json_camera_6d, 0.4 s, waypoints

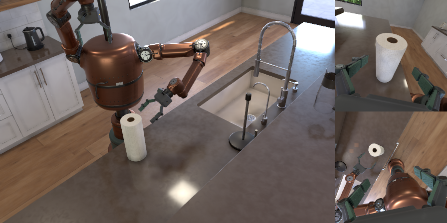R -374 -353 1540, 6 79 60, -100 5 3, 138. L -135 28 1757, -71 70 -6, -51 -46 73, 138. Camera 1333, -6 -79 -60
{"right": {"position": [-0.374, -0.353, 1.540], "rotation": [0.004, 0.605, -0.796, -0.998, 0.053, 0.034], "gripper": 0.138}, "left": {"position": [-0.135, 0.028, 1.757], "rotation": [-0.484, -0.547, -0.684, -0.512, -0.456, 0.727], "gripper": 0.138}}

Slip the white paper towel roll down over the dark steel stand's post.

{"right": {"position": [-0.374, -0.353, 1.540], "rotation": [0.005, 0.605, -0.796, -0.998, 0.053, 0.035], "gripper": 0.138}, "left": {"position": [-0.200, 0.112, 1.747], "rotation": [-0.421, -0.527, -0.738, -0.586, -0.463, 0.665], "gripper": 0.138}}
